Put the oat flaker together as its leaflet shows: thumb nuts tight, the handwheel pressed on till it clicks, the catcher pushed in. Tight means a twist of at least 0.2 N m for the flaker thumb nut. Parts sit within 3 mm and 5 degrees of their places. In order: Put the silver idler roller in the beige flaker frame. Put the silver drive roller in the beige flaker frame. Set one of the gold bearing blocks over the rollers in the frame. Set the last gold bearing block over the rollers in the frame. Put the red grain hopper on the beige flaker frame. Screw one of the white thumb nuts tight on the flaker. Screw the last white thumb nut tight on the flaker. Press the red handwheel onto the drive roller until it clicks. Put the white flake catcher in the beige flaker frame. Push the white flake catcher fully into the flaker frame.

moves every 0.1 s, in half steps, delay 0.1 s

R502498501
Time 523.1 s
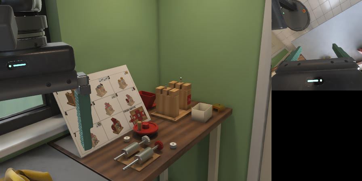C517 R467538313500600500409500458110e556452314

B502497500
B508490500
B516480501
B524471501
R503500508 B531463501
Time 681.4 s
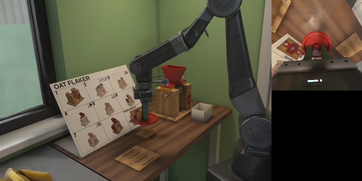C517 R505604491501600501511501401028e569491451

R515492521540498467500
R521488524544498462500
R520486525545498460500
R518486525545498460500
R519484523545500458500
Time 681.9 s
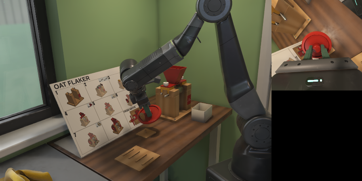C517 R510601498533586538518533408028e559495449

R519482523545500458500
R517482522545498460500
R518482520545498460500
R518480518543500459500
R516478519543500459500
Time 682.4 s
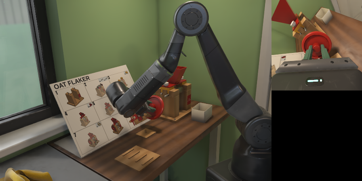C517 R514597503559545567537558428028e542503447

R516478519543500459500
R518480520539500462500
R525486528528500475500
R532494533514500486500
R523496522
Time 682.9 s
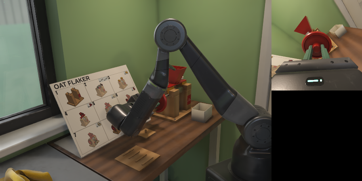C517 R519592510566502575557564448028e527515450

hold
R503498499502500501500
hold
hold
R513498512
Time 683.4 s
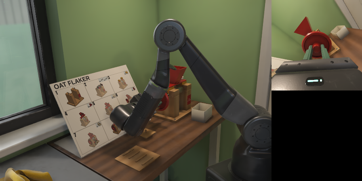C517 R521592512566500575557564449028e527515453

R523498522499500502500
R523498522
R517498516
R514498512
R513498512
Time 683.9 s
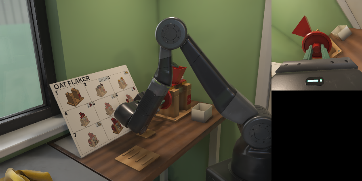C517 R525592517566500575557565449028e529514456

hold
hold
hold
hold
R508498506
R513500512
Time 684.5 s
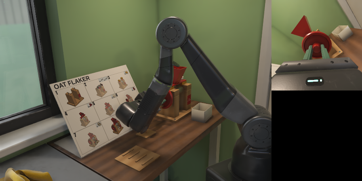C517 R526592518566500575557565449028e530514457

R514500512
R513498512
R511498511
R513498512
hold
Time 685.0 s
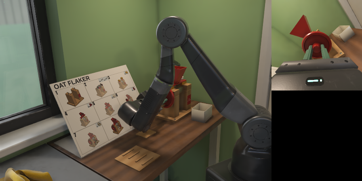C517 R528592520566500575557565449028e531513459

hold
hold
R507498505
R503498499
R500498496
R498498495
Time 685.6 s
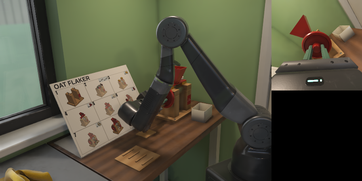C517 R528592520566500575557565449028e531513459

R498498495
R498498495
hold
hold
hold
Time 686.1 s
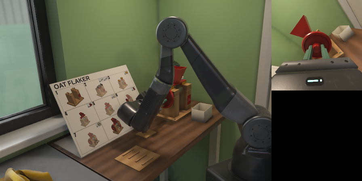C517 R528592520566500575557565449028e530514458

R504498502
R507498505
R510498508
R511498509
R508498506
hold
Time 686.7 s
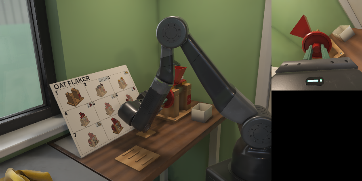C517 R528592520566500575557565449028e531513459

R506498502
R504498502
hold
hold
R506498502500500500515
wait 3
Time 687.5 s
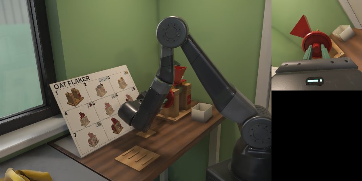C517 R528592520566500575557565449041e531513459

R497500492
R482500475
R471498464
R468498463
R476500473
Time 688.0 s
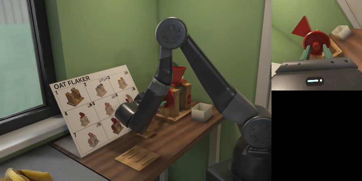C517 R524592516566500575557565449043e529514455

R492500488
hold
hold
R522486488490500504540
R545474475480500507540
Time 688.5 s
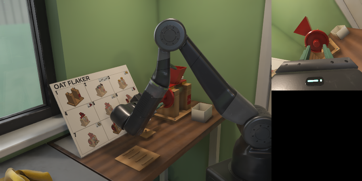C517 R521592512566500575557565449043e528515453

R569458463472500510540
R581452455464498513540
R586448453462498515540
R585450455459496516528
R583460465455494516500
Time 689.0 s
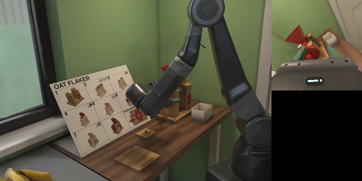C517 R539581503564527572552554434083e557495445

R583470478452492517500
R574484498449492520500
R567498517447490524500
R554512531449486524500
R543522542452484523500
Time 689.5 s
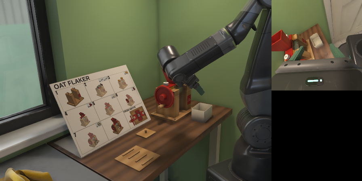C517 R562576500547572551551525418092e608487438

R534528549456484523500
R529530551458484524500
R526530552460484525500
R527528554462482525500
R529530555463482528500
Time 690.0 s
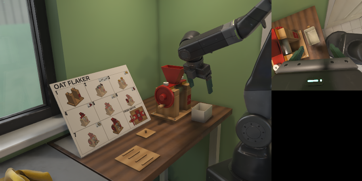C517 R570583512524594524560505420092e608487434

R529530555462482530500
R530530560461480532500
R531530560462478534500
R529530555465480533500
R525530545471482529500
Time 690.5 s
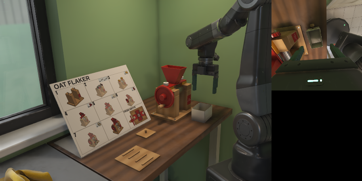C517 R579592529490598486575498434092e594488461

R515538526483488521500
R507542509492496510500
R500526500
R499508497500500500500
hold
